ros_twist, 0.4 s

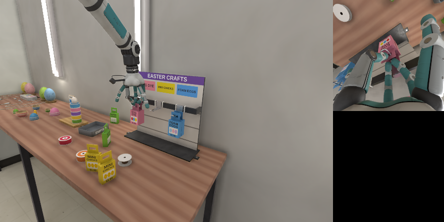R 686 182 222, 11 1 -99, 98 17 11, 14, tips 0 -15 146, 98 -32 140, 9 12 146, -9 12 147, -100 -32 140. Base. Camera 176 -453 422, 73 61 -29, 65 -76 4

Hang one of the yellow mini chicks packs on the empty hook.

twist: {linear: {x: -0.010, y: -0.001, z: 0.036}, angular: {x: 0.00, y: 0.00, z: 0.02}}
gripper: {position: 0.019}
thumb: {thumb_x: 0.000, thumb_y: -0.008, thumb_z: 0.002}
index: {index_x: 0.023, index_y: -0.010, index_z: -0.018}
middle: {middle_x: 0.004, middle_y: 0.006, middle_z: 0.001}
ring: {ring_x: -0.005, ring_y: 0.007, ring_z: 0.000}
little: {little_x: -0.019, little_y: -0.005, little_z: -0.014}
cmd_vel: {linear: {x: 0.000, y: 0.000}, angular: {z: 0.000}}
